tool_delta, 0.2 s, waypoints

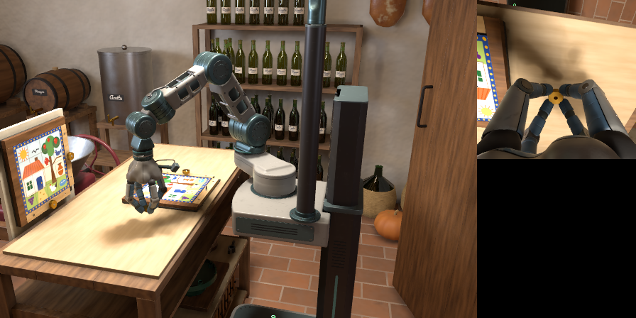R -285 613 1220, 0 100 -1, -79 -1 -61, 23, tips 0 -22 157, 21 0 157, 0 20 157, -21 0 157. Base. Camera 1510, 0 35 94, 100 0 0

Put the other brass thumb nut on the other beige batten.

R487449500501500449485t500513494i479500488m500480489r522499488 B500500500
